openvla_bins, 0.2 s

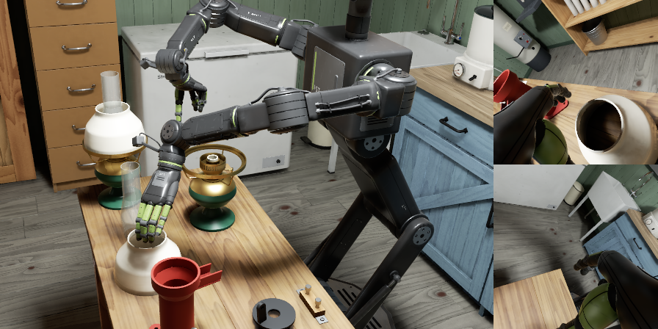R -179 -158 1716, -1 89 46, 47 -40 78, 92, tips 15 -7 124, 24 100 125, 7 100 125, -10 40 66, -22 39 59. L -223 143 1367, -2 88 48, 34 -44 83, 96, tips 15 25 116, 21 -118 116, 4 -119 117, -13 -119 114, -29 -116 94. Base. Camera 939, 4 -88 -48

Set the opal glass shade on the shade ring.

128 127 129 129 127 127 246 128 128 128 128 128 128 128 128 128 128 128 128 128 128 128 113 130 129 127 165 148 255 128 128 128 128 128 128 128 128 128 128 128 128 128 128 128 128 128 128
